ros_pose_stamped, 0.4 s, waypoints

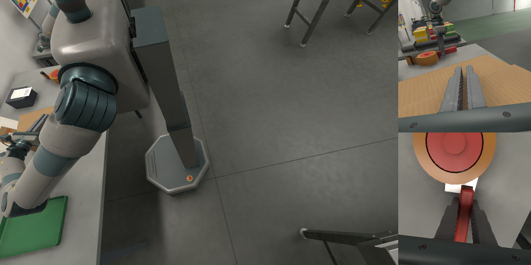R 568 -653 24, 8 1 -100, 14 -99 0, 22. L 566 -139 143, -28 -95 -14, -96 29 0, 8. Base. Camera -153 550 840, -7 -48 -88, -97 24 -5
right_pose: {position: {x: 0.5682, y: -0.6527, z: 0.0244}, orientation: {x: -0.997, y: -0.068, z: -0.043, w: 0.003}}
right_gripper: {position: 0.0218}
left_pose: {position: {x: 0.5657, y: -0.1387, z: 0.1432}, orientation: {x: 0.450, y: -0.606, z: 0.393, w: 0.525}}
left_gripper: {position: 0.0079}
base: {forward: 0.0000, left: 0.0000, turn_left: 0.000}

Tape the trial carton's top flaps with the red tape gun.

right_pose: {position: {x: 0.5709, y: -0.6447, z: 0.0457}, orientation: {x: -0.998, y: -0.059, z: -0.033, w: 0.013}}
right_gripper: {position: 0.0004}
left_pose: {position: {x: 0.5655, y: -0.1393, z: 0.1406}, orientation: {x: 0.451, y: -0.607, z: 0.393, w: 0.524}}
left_gripper: {position: 0.0089}
